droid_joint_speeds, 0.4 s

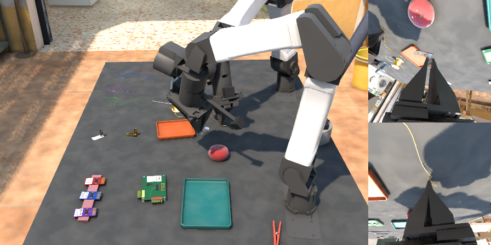R joints 51 16 109 49 73 -68, 268 -30 818, -16 27 -95, -87 -50 0, 0. L joints 19 -6 115 51 70 -13, 310 162 905, 18 -43 -88, 61 76 -24, 7. Camera 203 1025 1455, 14 -84 -52, -99 -15 -3

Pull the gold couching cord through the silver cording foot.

[0.01, 0.16, -0.23, 0.30, -0.04, -0.70, 1.00, -0.01, -0.31, 0.30, -0.32, 0.14, 0.28, 0.97]
